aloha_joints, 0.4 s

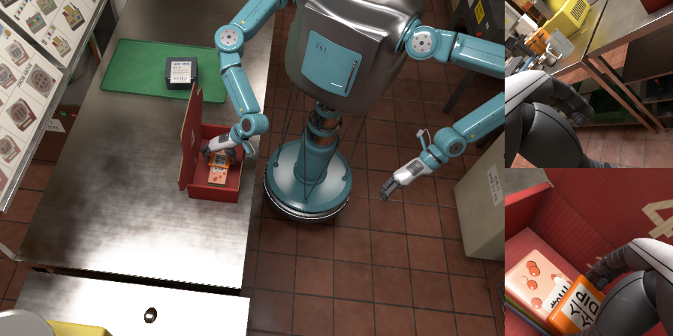R joints 78 10 -100 67 48 -93 125, 555 -133 910, 0 0 -100, 50 -86 0, 70, tips 15 7 124, 21 93 127, 4 90 125. L joints 38 105 -68 128 49 -13 35, 355 392 992, 13 -5 -99, -93 34 -14, 60, tips 15 -9 125, 21 -84 125, 4 -85 125. Torso joints 383. Base. Camera 1171 391 2115, -46 -29 -84, -59 80 4
[0.658, 1.829, -1.194, 2.230, 0.862, -0.221, 0.609, 0.63, 0.015, -0.009, 0.125, 0.021, -0.084, 0.125, 0.004, -0.085, 0.125, 1.363, 0.174, -1.749, 1.177, 0.842, -1.617, 2.174, 0.73, 0.015, 0.007, 0.124, 0.021, 0.093, 0.127, 0.004, 0.090, 0.125, 0.383, 0.000, 0.000, 0.000]

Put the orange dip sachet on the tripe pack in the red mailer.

[0.658, 1.830, -1.193, 2.230, 0.863, -0.222, 0.609, 0.63, 0.015, -0.009, 0.125, 0.021, -0.084, 0.125, 0.004, -0.085, 0.125, 1.361, 0.177, -1.750, 1.179, 0.841, -1.614, 2.173, 0.84, 0.015, -0.001, 0.124, 0.021, 0.100, 0.126, 0.004, 0.098, 0.125, 0.383, 0.000, 0.000, 0.000]
